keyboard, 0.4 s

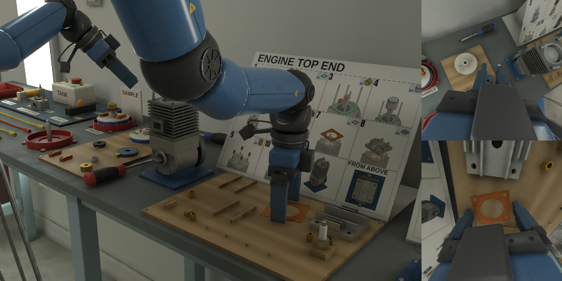R 142 403 823, 0 100 0, -40 0 -92, 91. L -199 225 1154, 65 74 15, 23 0 -97, 24. Base. Camera 415, 0 31 95, 100 0 0

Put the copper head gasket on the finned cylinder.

R> s1 x7
